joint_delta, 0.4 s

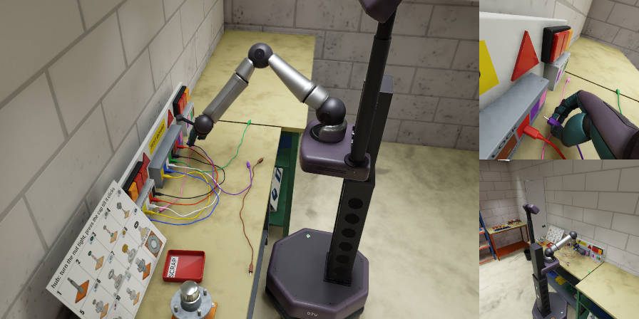R joints 15 63 38 88 84 -64 -19, 655 -14 917, 37 4 -93, 12 -99 0, 8, tips 15 35 124, 24 58 126, 7 57 125, -10 43 56, -22 42 51. Torso joints 767. Base. Camera 63 1468 2070, 19 -76 -62, -97 -24 0

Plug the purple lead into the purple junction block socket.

R470550527323646388239492t501516495i499494498m499491496r500500500l501499501 B500500500
